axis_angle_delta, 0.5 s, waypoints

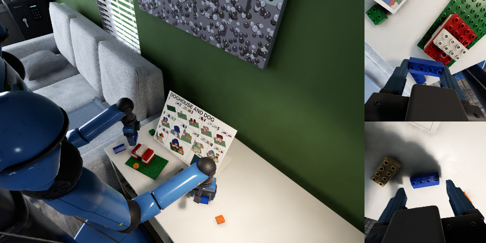R 477 -269 56, 0 0 -100, 63 -78 0, 79. L 400 164 113, 0 1 -100, -68 -73 -1, 62. Base. Camera 126 -548 978, 45 53 -72, 76 -65 0

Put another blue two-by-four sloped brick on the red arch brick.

right position: 0.0 0.0 0.0
left position: -0.9 -2.7 -1.5; rotation: 0.00 0.02 -1.00 26.4; gripper: 5.2
base: 0.0 0.0 0.0
